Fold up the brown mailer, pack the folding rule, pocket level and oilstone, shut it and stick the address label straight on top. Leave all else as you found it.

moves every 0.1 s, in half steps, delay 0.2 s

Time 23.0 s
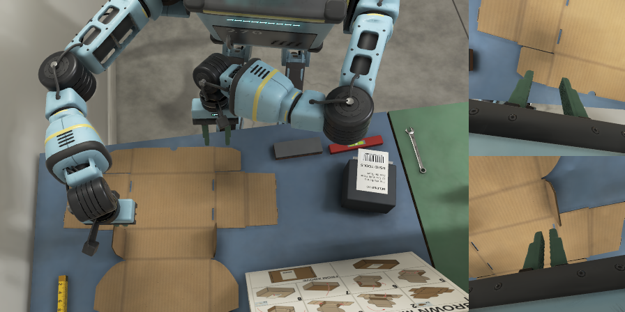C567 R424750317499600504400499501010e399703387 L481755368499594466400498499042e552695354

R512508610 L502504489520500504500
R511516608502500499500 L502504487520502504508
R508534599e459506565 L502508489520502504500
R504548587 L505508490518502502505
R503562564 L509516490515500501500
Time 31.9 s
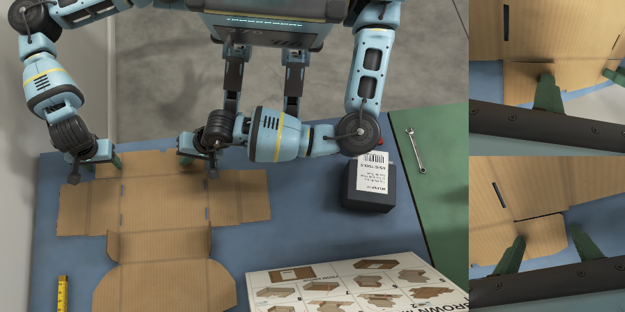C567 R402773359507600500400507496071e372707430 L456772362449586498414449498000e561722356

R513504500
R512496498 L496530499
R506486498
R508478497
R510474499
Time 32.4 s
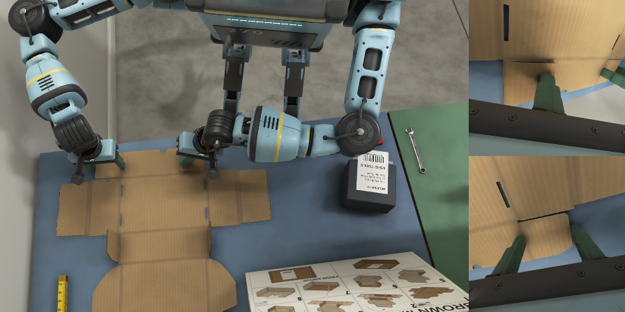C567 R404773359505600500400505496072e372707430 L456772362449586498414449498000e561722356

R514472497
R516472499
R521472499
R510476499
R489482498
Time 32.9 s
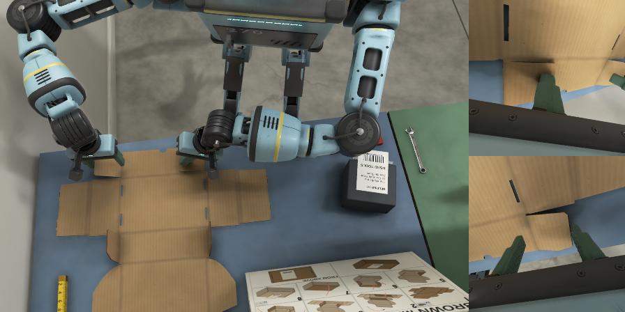C567 R406766359505600500400505496072e372706429 L456772362449586498414449498000e561722356

R467500496
R461526496
R472546497
R489554498
R508542497499500498500
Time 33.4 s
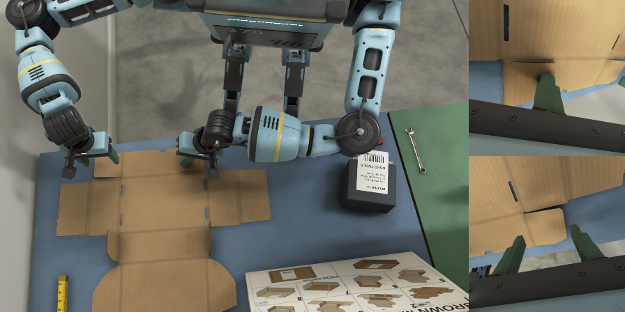C567 R402764359507600500400507496071e372705431 L456772362449586498414449498000e561722356

R523518499500500494500
R529488499501500489495
R527462499501500485500
R535452499500500481489
R553454501500500477500e498486501
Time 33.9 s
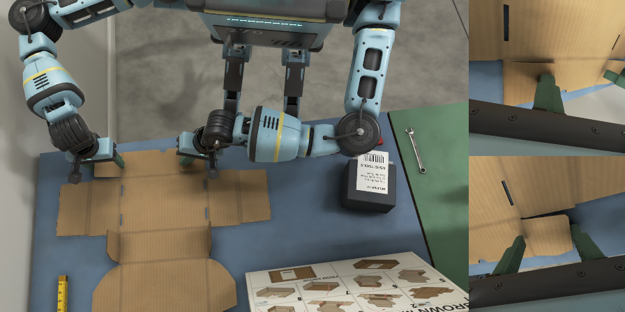C567 R405770359511599500401511496071e372707431 L456772362449586498414449498000e561722356

R564466502501498472488
R555478500502500474500
R549494500502500474494
R548508498502500474500
R542520498501500478495
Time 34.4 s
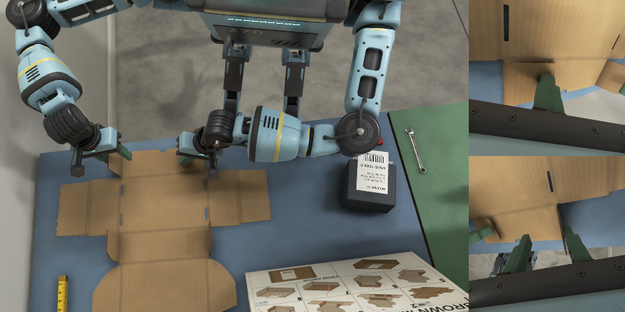C567 R417759360530595501405530496051e372705431 L456772362449586498414449498000e561722356

R535532499501500483500
R527538499501500485500
R516534499500500487500
R508524499499500492500
hold
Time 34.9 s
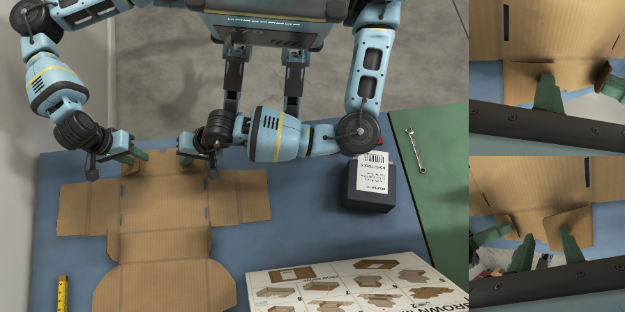C567 R428763360546589502411546496040e373709430 L456772362449586498414449498000e561722356

hold
hold
R511502502502504499500 L511526502501504497500
R526502508502506499500 L525522504501506497500
R531500511500506500500 L534522507501506496500
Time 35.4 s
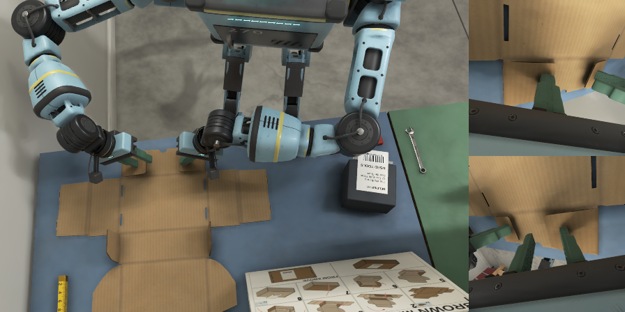C567 R430767360550587501413550496040e373710430 L456772362449586498414449498000e561722356

R529498509500506500500 L536522507501506496500
R524500509500506500500 L534522505
R518498509501504502500 L531516504502504493521
R493472504501502515500 L526492502502500487500
R466444499501502527497 L521468499501494483537e490460489
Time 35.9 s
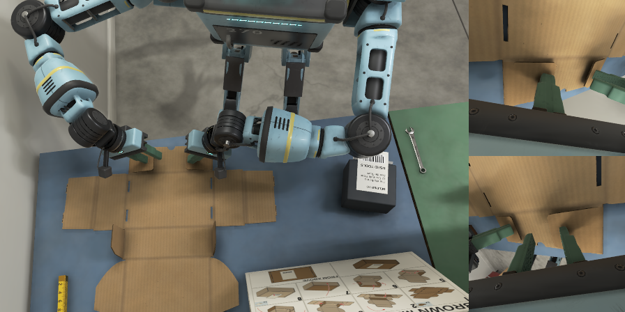C567 R437767363550587499413550501040e373710431 L462772363448585501415448503000e568722355

R456440494500500532500 L519452500500494481500
R459448484502500531497e504474473 L522444501499496479504
R466464463503500528500 L525450500498496475500
R472476442504498524500 L528456501496498476496
R477492419506498519500 L528468503492498477500
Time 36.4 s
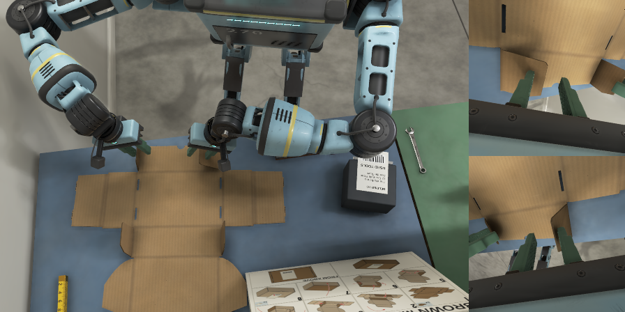C567 R431756363532595498405532503034e373705428 L468764364458591500409458501040e567712352

R480502399505500515496 L527478506488498477497
R483508388505500513500 L526486508480498477500
R482508386505500513500e561494405 L523494511474496479497
R484510389504498511500 L520500514473496482500
R485508395504498511496 L520506516471496484497e465468508
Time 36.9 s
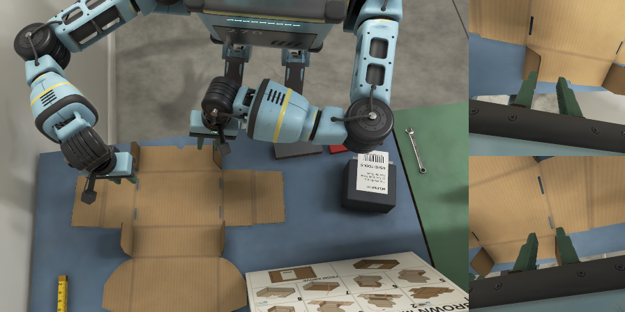C567 R423752339513599504401513503030e383706406 L476754365482598489402482501032e561701352

R487508412503500509500 L517506513473496488500
R489506425503500508500 L512504511477498489500
R489508436503500508500 L510504511480498490500
R490506440500500506500 L510504509482498491500
R495506460499500504500 L506502506488500496500
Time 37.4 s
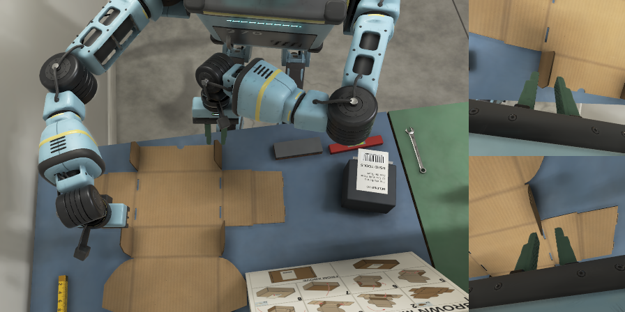C567 R420753315504600508400504503026e403703384 L480754368495594466400495501026e551693354

hold
R499502496
hold
hold
hold
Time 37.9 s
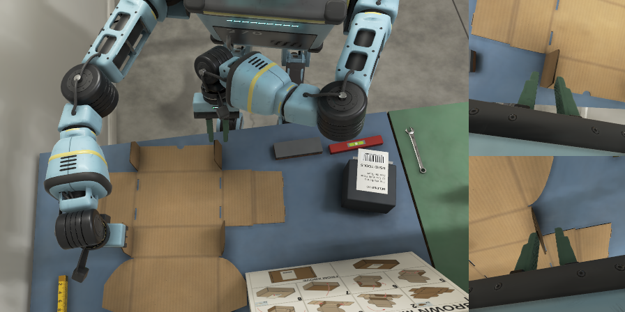C567 R418754305500600510400500503026e415701376 L482754370499590456400500500026e548692355

L501502502
R501500502
L501502502
hold
hold
R516502497500496500500 L496500499500498500500
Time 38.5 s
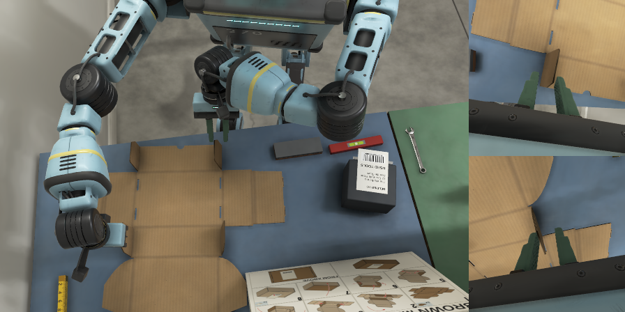C567 R418754305500600509400500503026e414701377 L482755370500590456400500500026e548692355

R527504493500494500496 L492502496500496500496
R520522495 L495518487
R507540502500500500491 L500536481500500500492
R501544504500500500492 L500540481
R501534504 L501530485
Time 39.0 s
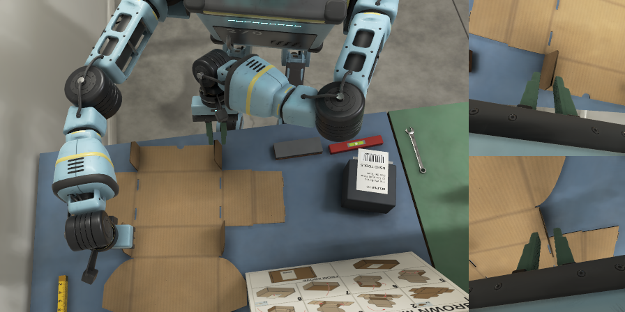C567 R422757304500600509400500501017e416702376 L481757369500590456400500498016e547693355

R503518501 L501516491
hold
R500500500
R498500501500500500494 L500500500500500500494
hold
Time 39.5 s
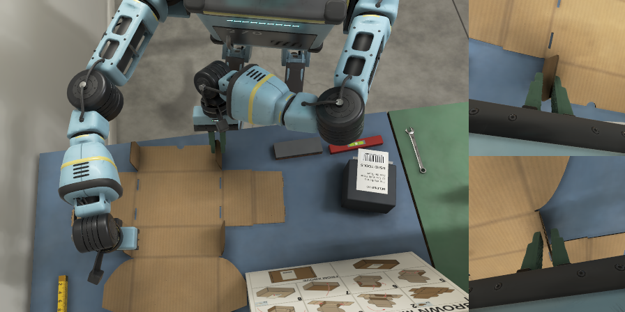C567 R423763305500600509400500500014e416706376 L481763366500590456400500499014e548697355

R500500500500500500497 L500500500500500500496
L500500500500500500497
R500500500500500500497 L502500499504500499500
L502496493516500499500e517496494
L504490486529500499497
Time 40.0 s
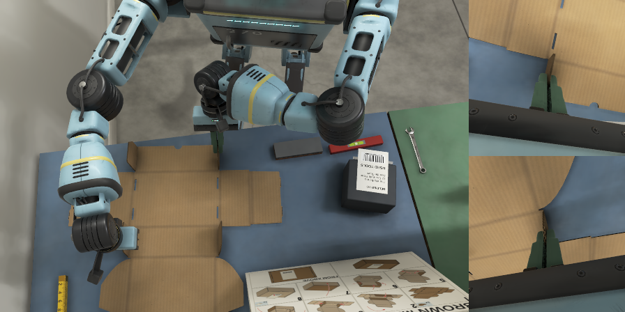C567 R422763305500600509400500501003e416706376 L481763366500590456400499499003e548697355

L507488483536498500500
L509492482536498500500
L507494483535498499500
R498500501498498501500 L502494482537498498500
R497496503488498502500e461496522 L502498482535498499500
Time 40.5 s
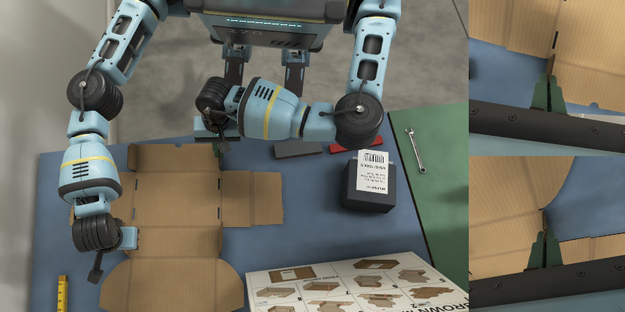C567 R423763305501600509400501501002e416706376 L482760362499598480400499499002e556698352

R499492509477498501500 L503500484532498500500
R502490512469498502500 L501502485531498498500
R508488516465498501500 L500504481528498497500
R508490518464498500500 L500506477520500497500
R506490519463498498500 L502510468510498499500
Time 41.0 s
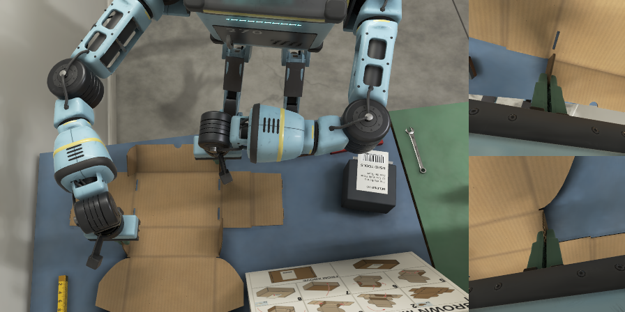C567 R423762306500600494400500501003e404707384 L482760358499599511400499499002e561703352

R505494520465498497500 L501514460
R508498523466496499500 L499520454
R508502523468494498500e458508557 L498526452
R506504525470496498500e460504558 L499532454491496499500
R506508525474496498500 L498536458
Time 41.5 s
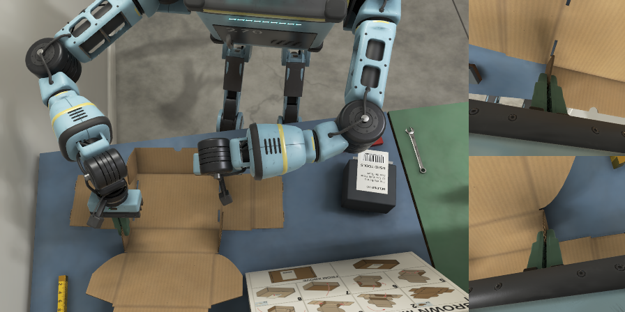C567 R423758311498589455400499503003e387709400 L483760350500597525400500500003e559706353

R507510527485496499500 L499540465
R508514531495496497500 L499542473489498499500
R508516537 L499542485487498500500e500506500
R510520541 L498540494485496499500
R510526543 L496538499485498499500
